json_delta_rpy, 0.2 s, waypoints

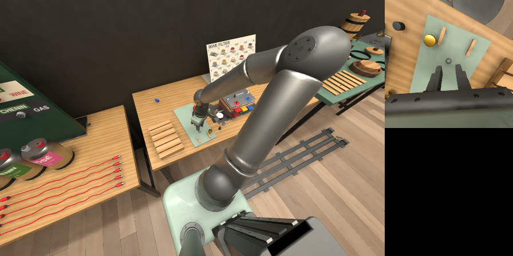R 363 -91 61, 0 0 -100, -49 87 0, 26. Base. Camera -3 121 677, 51 -23 -83, -41 -91 0

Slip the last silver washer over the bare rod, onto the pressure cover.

{"arm": {"position": {"x": 0.2, "y": -0.1, "z": 0.2}, "rotation": {"roll": -0.1, "pitch": -0.1, "yaw": 0.0}}, "base": {"forward": 0.0, "left": 0.1, "turn_left": 0.0}}
